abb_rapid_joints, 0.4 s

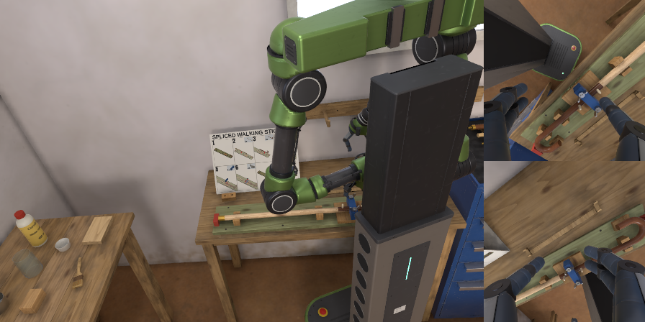R joints -5 -24 130 25 -75 140, 353 -152 237, 0 0 -100, -71 -71 0, 60, tips 0 -39 145, 12 38 147, -12 38 147. L joints -95 -19 120 -39 -112 -78, 124 -13 192, -1 -1 -100, 95 31 -1, 108, tips 0 63 145, 12 -63 146, -12 -62 147. Torso joints 816. Base. Camera -717 556 1171, 79 -15 -60, -29 -95 -15
T_ROB_R: MoveAbsJ [-4.9,-23.7,130.2,25.3,-75.4,140.4], vmax, fine, tool0;
T_ROB_R: g_MoveTo 59.5;
T_ROB_R: Set_thumb [0.0,-38.8,145.3];
T_ROB_R: Set_index [11.5,37.7,146.7];
T_ROB_R: Set_middle [-11.5,37.9,146.6];
T_ROB_L: MoveAbsJ [-95.3,-19.4,119.7,-39.4,-112.3,-78.3], vmax, fine, tool0;
T_ROB_L: g_MoveTo 108.4;
T_ROB_L: Set_thumb [0.0,62.7,145.3];
T_ROB_L: Set_index [11.5,-63.0,146.5];
T_ROB_L: Set_middle [-11.5,-62.5,146.6];
Set_torso [815.8];
Set_base [0.0,0.0,0.0];

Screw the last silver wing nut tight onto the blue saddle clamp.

T_ROB_R: g_MoveTo 59.4;
T_ROB_R: Set_index [11.5,38.0,146.7];
T_ROB_L: MoveAbsJ [-96.8,-19.8,120.8,-40.2,-114.0,-77.9], vmax, fine, tool0;
T_ROB_L: g_MoveTo 110.0;
T_ROB_L: Set_thumb [0.0,63.9,145.2];
T_ROB_L: Set_index [11.5,-62.8,146.1];
T_ROB_L: Set_middle [-11.5,-63.3,146.4];
